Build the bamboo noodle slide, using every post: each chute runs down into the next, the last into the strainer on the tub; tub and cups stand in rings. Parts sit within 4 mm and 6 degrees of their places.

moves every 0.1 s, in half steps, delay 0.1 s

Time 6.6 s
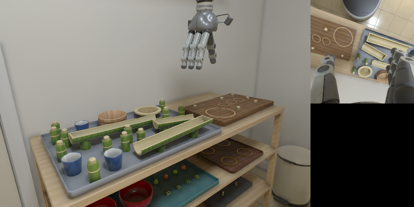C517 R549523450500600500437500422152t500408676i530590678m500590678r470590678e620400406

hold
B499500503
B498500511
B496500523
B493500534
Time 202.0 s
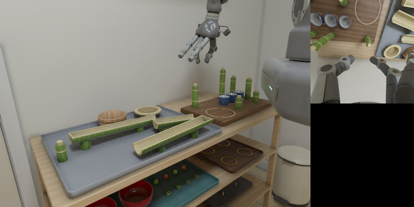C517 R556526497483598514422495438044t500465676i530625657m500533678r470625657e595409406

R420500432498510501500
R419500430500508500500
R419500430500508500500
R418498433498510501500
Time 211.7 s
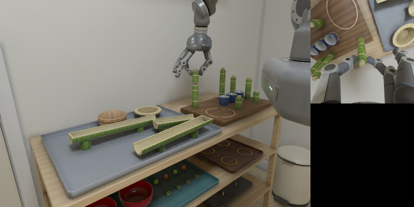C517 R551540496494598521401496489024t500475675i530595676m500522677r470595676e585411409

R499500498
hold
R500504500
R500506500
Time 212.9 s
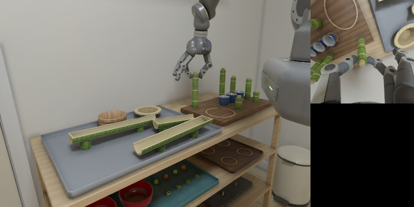C517 R551544496494598521401496489024t500475675i530595676m500522677r470595676e584413411

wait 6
R500500500
hold
Rt500509497m500490497
Rt500496503i500499500m500503503r500499500
Rt500467508i500498501m500526508r500498501
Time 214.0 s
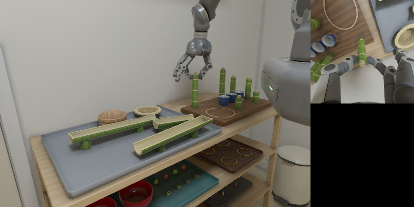C517 R551544496494597521401496489024t500475675i530595676m500523677r470595676e584413411

Rt500443503i500497501m500553504r500497501
Rt500440497i500497502m500557498
Rt500462494i500498501m500539494r500498501
Rt500480494m500521494
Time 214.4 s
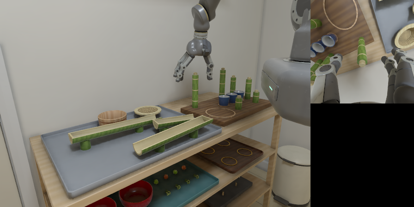C517 R551544496494597521401496489143t500416679i530591678m500582681r470591677e584413411

Rt500492497
Rt500495498
R500488500
R496462498
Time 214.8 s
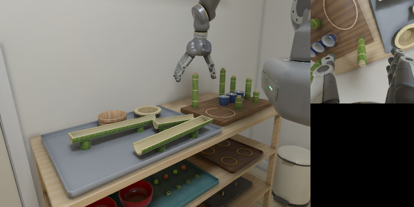C517 R551544496494597521401496489152t500408676i530591678m500590678r470591678e584413411

R483438493499498498500t500506500i500493500m500493500r500493500
R460426484496496498500t500507501i500499500m500499500r500499500
R437432476496492498500t500505502i500498501m500498501r500498501
R416454467494490500500t500503500i500496500m500496500r500496500
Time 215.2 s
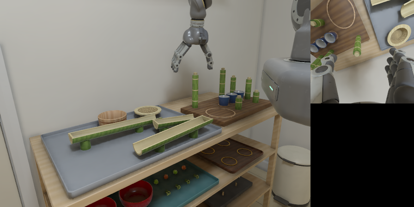C517 R543529493494598520401497485151t500413677i530588678m500588678r470588678e582408404

R405476463493488498500t500502499i500496500m500496500r500495500
R402490463493488498500i500497499m500497499r500497499
R398498461493488498500t500502499i500497499m500497499r500497499
R399500460493488498500t500499500i500501500m500501500r500501500
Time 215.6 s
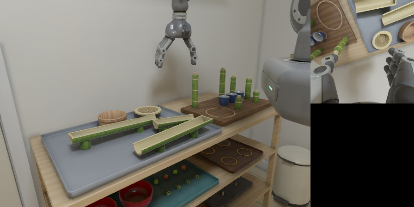C517 R521526485494599514403497477142t500416676i530582678m500582678r470582678e574409404

R401500462493486498500t500505502i500498501m500498501r500497501
R401500462493486498500t500500499i500499500m500499500r500499500
R401500462493488498500t500504501i500496501m500496501r500496501
R399500460493488498500t500508502i500495501m500495501r500495501
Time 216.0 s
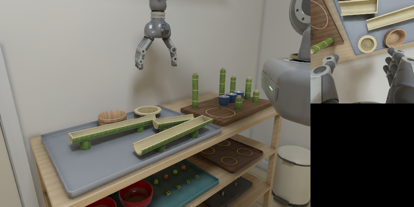C517 R499526476495599508406498467139t500418677i530580679m500580679r470580679e565413406

R399500460495488497500t500500499i500500499m500500499r500500499
R401500462496488498500t500500499i500501500m500501500r500501500
R401502462496488498500t500496498i500502499m500502499r500503499
R401508462495486497500
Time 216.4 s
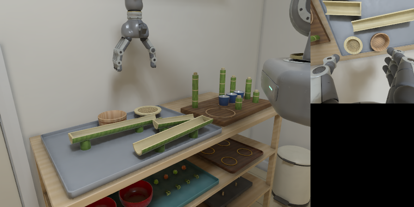C517 R477526467496600504409498459137t500420677i530580679m500580679r470580679e552420408

R406520465495488497500
R414540468494490500500
R432556474497492500500
R453570482497494500500
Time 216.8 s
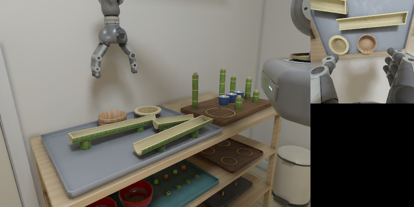C517 R458534460499600500413499451138t500418676i530580678m500580678r470580678e538432411

R472580490498496501500e475546519
R488586495e484540522
R497586500501498502500e487538519
R500586500
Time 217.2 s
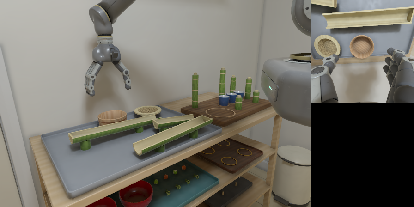C517 R454552458499600499414499449138t500418676i530580678m500580678r470580678e533442415

R500582500
R500568500
R501548502
R500524500
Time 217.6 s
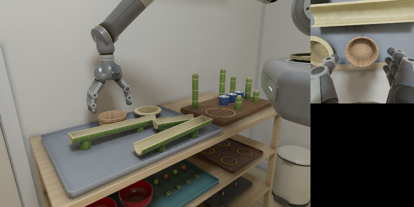C517 R454568458499600499414499449138t500418676i530580678m500580678r470580678e530450417

hold
R502498499
hold
R500508500
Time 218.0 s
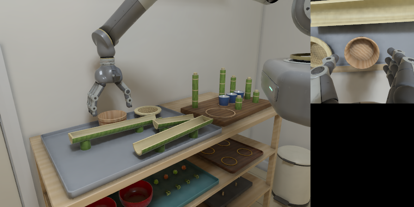C517 R454568458499600499414498449138t500418676i530580678m500580678r470580678e530450417

R500528500
R500544500
R500546500
R500536500
